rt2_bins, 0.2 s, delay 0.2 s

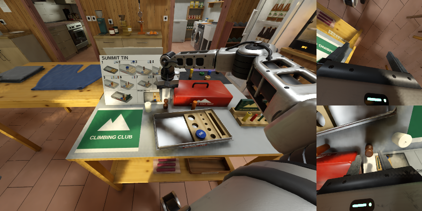R 537 -275 89, 0 0 -100, 29 96 0, 50. L 320 340 188, 0 0 -100, 0 100 0, 110. Base. Head -24 43. Camera 115 -34 469, 67 -30 -68, -41 -91 0

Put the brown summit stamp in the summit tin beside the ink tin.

0 128 128 121 128 128 128 139 128 128 128 128 128 128 0 128 128 128 128 128
